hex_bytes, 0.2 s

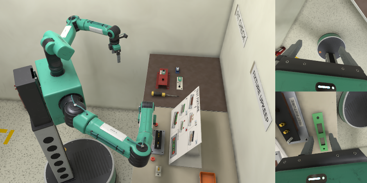R 38 1401 1042, -1 100 0, -99 -1 12, 45. L -177 1209 1554, 0 100 0, 39 0 -92, 110. Base. Camera 1437, -1 71 70, 100 2 0

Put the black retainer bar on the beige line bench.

85A79A6A88008008008D3800800800800800800000800800800
